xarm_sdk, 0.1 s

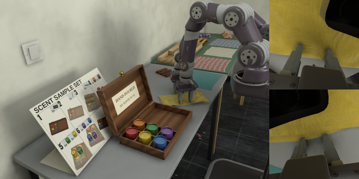R 443 -12 13, -1 1 -100, 81 59 0, 37. L 368 87 15, 0 -1 -100, -77 -64 1, 49. Base. Camera 16 1147 650, 48 -75 -45, -85 -52 -6
right.set_servo_cartesian([442.5, -12.1, 13.1, -179.9, -0.8, 126.3])
right.set_gripper_position(332)
left.set_servo_cartesian([368.0, 87.1, 14.8, 179.5, -0.4, -49.9])
left.set_gripper_position(446)
base.move(0.0, 0.0, 0.0)

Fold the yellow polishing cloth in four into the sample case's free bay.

right.set_servo_cartesian([442.0, -12.1, 10.2, -179.6, -0.7, 126.2])
left.set_servo_cartesian([365.4, 90.8, 14.0, 179.5, -0.4, -49.9])
left.set_gripper_position(451)
